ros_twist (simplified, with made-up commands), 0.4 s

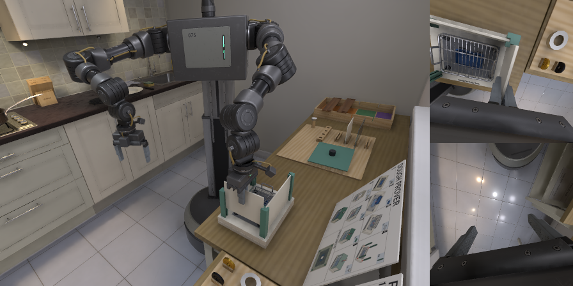R 491 -258 936, 0 0 -100, 0 100 0, 110. L 638 199 895, -1 0 -100, 89 -45 -1, 3. Base. Camera 1212 241 1413, -86 -19 -47, -18 98 -6

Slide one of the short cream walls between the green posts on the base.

right_twist: {linear: {x: 0.000, y: 0.000, z: 0.000}, angular: {x: 0.00, y: 0.00, z: 0.00}}
right_gripper: {position: 0.110}
left_twist: {linear: {x: 0.000, y: -0.001, z: -0.075}, angular: {x: 0.00, y: 0.00, z: 0.00}}
left_gripper: {position: 0.000}
cmd_vel: {linear: {x: 0.000, y: 0.000}, angular: {z: 0.000}}
